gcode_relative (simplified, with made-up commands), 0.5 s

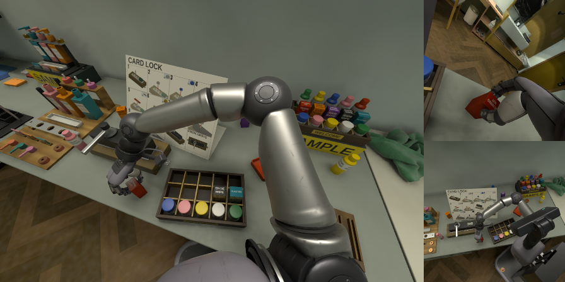R 338 181 65, 0 0 -100, -54 84 -1, 27, tips 12 18 104, 20 57 105, 5 58 106, -8 34 55. Base. Head -13 52. Camera 124 -17 494, 60 -14 -78, -22 -98 0

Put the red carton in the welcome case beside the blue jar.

G91 G1 X-0.2 Y-2.2 Z14.1 A0.0 B0.0 C0.5 S10.2
M100 (thumb) 0.9 8.9 -1.9
M100 (index) 0.1 -2.3 -0.8
M100 (middle) -0.1 -5.0 -2.0
M100 (ring) 0.0 0.0 -3.1
